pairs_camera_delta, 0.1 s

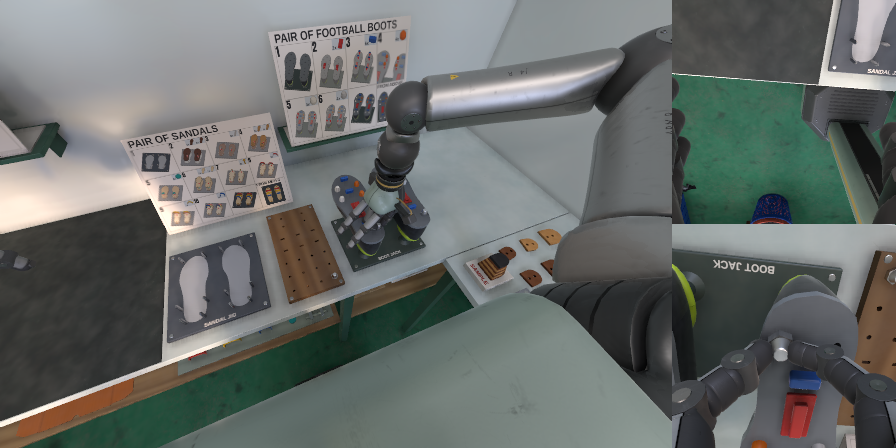R 110 0 641, -2 60 80, -85 41 -32, 8, tips 0 -16 145, 23 104 128, 0 9 144, -23 104 128. L -539 79 349, 0 60 80, 93 -29 21, 126, tips 0 76 145, 23 -74 147, 0 -74 147, -23 -74 147. Base. Head -21 53. Camera 660, 0 -60 -80

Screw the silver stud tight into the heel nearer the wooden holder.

R: position x=+2 y=+0 z=+1 rotation rx=+0.0 ry=+15.6 rz=+20.7 grip=-8 thumb thumb_x=+0 thumb_y=+5 thumb_z=-2 index index_x=+0 index_y=+0 index_z=+0 middle middle_x=+0 middle_y=-12 middle_z=-6 ring ring_x=+0 ring_y=+0 ring_z=+0 | L: position x=+0 y=+0 z=+0 rotation rx=-0.1 ry=+0.0 rz=+0.0 | base forward=+0 left=+0 turn_left=+0.0
